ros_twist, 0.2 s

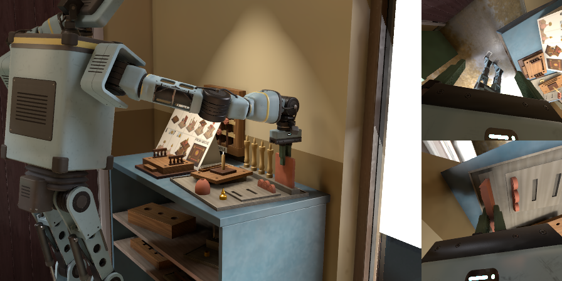R 460 -645 116, 0 -1 -100, -90 44 0, 10. L 334 293 422, 0 0 -100, 46 -89 0, 110. Base. Camera -1262 -1600 610, 78 59 -21, 60 -80 0

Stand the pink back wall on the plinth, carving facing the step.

right_twist: {linear: {x: 0.003, y: 0.003, z: 0.049}, angular: {x: 0.00, y: 0.00, z: 0.00}}
right_gripper: {position: 0.000}
left_twist: {linear: {x: 0.000, y: 0.000, z: 0.000}, angular: {x: 0.00, y: 0.00, z: 0.00}}
left_gripper: {position: 0.110}
cmd_vel: {linear: {x: 0.000, y: 0.000}, angular: {z: 0.00}}
